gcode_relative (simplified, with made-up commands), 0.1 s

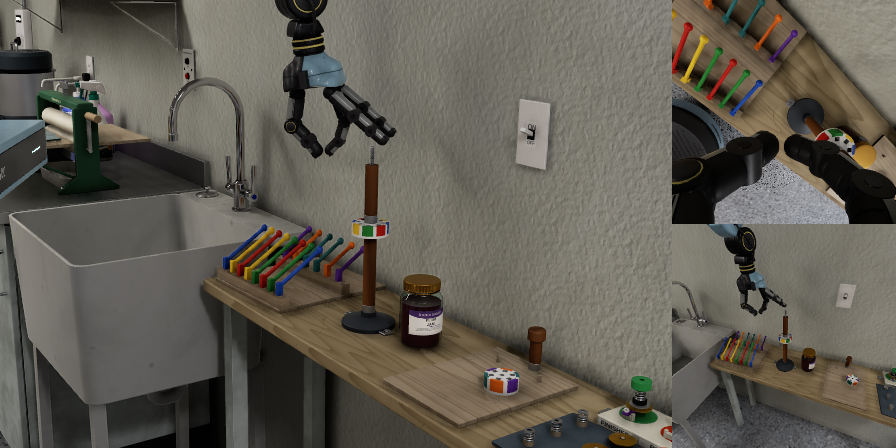R 680 270 322, 16 2 -99, 93 -35 15, 3, tips 0 -16 174, 30 123 159, 0 10 176, -30 122 159. Camera 579 -1423 612, 7 96 -25, 100 -7 1

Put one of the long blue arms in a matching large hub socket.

G91 G1 X-2.8 Y2.4 Z-9.2 A0.1 B-0.5 C7.5 S13.2
